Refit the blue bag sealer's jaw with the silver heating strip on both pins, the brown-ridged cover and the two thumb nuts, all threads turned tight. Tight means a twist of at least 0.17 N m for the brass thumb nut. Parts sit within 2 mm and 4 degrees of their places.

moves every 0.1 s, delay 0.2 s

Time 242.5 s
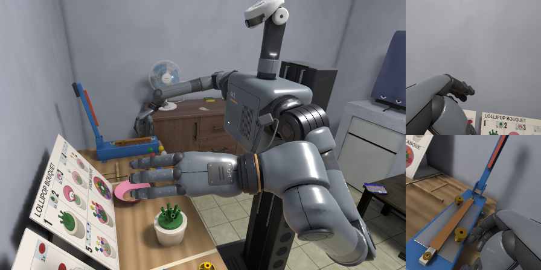C525 R424637545509597477409498459032t517521624i526571624m506570624r487541566e523564567 L489559339434552555575534557096t517513622i529394623m506393625r482393621e593609348

R527492471i500501501e519481505
R540493489499500501500t510512500i500501500e535491506
R530499510e531502504 L502501498
R510504522t501502500e515508501
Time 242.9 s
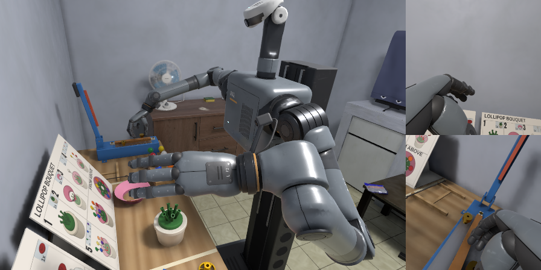C525 R429634530509597478409499459035t516520624i526572625m506572625r487541566e528558568 L489559338434552555574534557096t517513622i529394623m506393625r482393621e593609348

R495508528t499500500e499511499 L497500502
R489510533t499499500e495509499
R491511534m500490498
R493510532m500491498 L499498503
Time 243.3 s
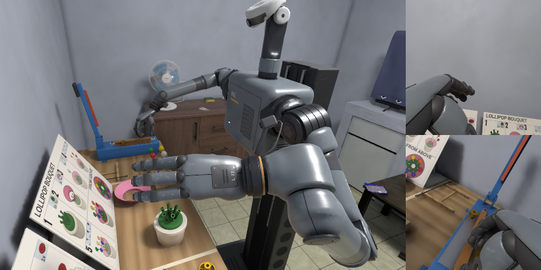C525 R429635537508597478409498458038t517522623i526573625m506580626r487541566e530561568 L489559337434552554574534558096t517513622i529394623m506393625r482393621e594609348

R482506507i499489499m500498499 L499498503
R470498478i499491499m500501500
R479491458i500498500 L500501498
R501489455i500501500e496479501 L501502496
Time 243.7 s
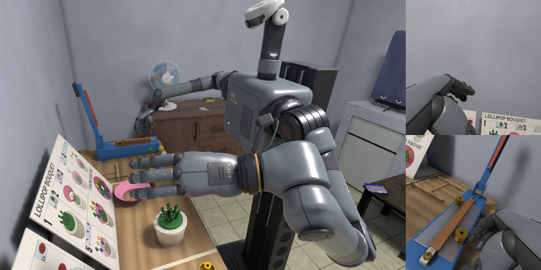C525 R422637543509597477409498459033t517522623i526571624m506571624r487541566e523564567 L488558339434552555575534557096t517513622i529394623m506393625r482393621e593609347

R527492471e519480505
R540493488t510511500e535491506 L504499499
R529500509t504507500e531502504
R509504522t501502500e515508501
